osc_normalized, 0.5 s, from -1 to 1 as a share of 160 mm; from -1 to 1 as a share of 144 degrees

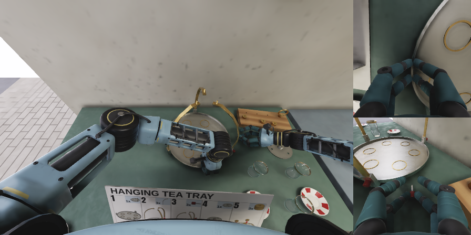R 469 -339 41, 40 77 -50, 89 -46 0, 21, tips 19 -19 131, 19 18 131, -19 12 132, -19 -11 132. L 318 -142 26, 0 1 -100, 99 17 0, 0, tips 19 8 131, 19 -5 131, -19 -6 130, -19 8 130. Base. Head 0 52. Camera 129 -4 634, 61 0 -79, 0 -100 0

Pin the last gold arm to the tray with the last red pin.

[0.000, 0.000, 0.000, 0.000, 0.000, 0.000, 0.62, 0.000, 0.000, 0.000, 0.000, 0.000, 0.000, 0.000, 0.000, 0.000, 0.000, 0.000, 0.000, 0.007, -0.025, -0.028, 0.000, 0.001, 0.002, 1.00, 0.000, 0.000, 0.000, 0.000, 0.000, 0.000, 0.000, 0.000, 0.000, 0.000, 0.000, 0.000, 0.000, 0.000, 0.000, 0.000, 0.000]
